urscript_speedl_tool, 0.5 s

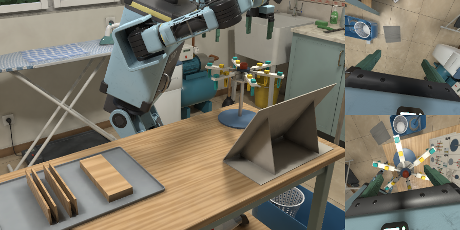R 366 380 1636, 1 100 1, 57 0 -82, 110. L 216 531 2191, 0 100 0, -56 0 83, 110. Base. Camera 770, 0 42 91, 100 0 0

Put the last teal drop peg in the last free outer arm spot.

speedl(in_tool([-0.002, 0.000, -0.001, 0.00, -0.01, 0.00]), a=5) # right
rq_move(0) # right
speedl(in_tool([0.000, 0.000, 0.000, 0.00, 0.00, 0.00]), a=5) # left
rq_move(0) # left
set_base([0.000, 0.000, 0.000])
